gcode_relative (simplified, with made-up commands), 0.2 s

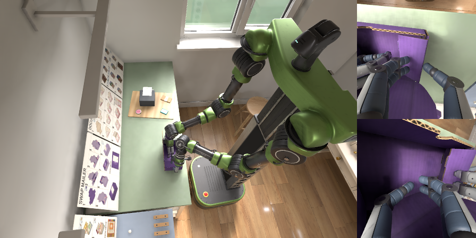R 468 -76 25, 5 57 -82, -11 82 56, 9, tips 0 -13 145, 12 13 147, -12 13 147. L 456 19 72, 20 -7 -98, 9 99 -5, 26, tips 0 22 145, 12 -21 147, -12 -21 147. Base. Camera 591 452 1387, -15 -51 -85, -98 18 6

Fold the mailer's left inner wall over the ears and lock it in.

T1 G91 G1 X-0.4 Y-5.2 Z23.3 A0.0 B0.0 C0.0 S45.9
T2 G91 G1 X0.7 Y0.2 Z-0.4 A0.0 B0.0 C0.0 S26.8
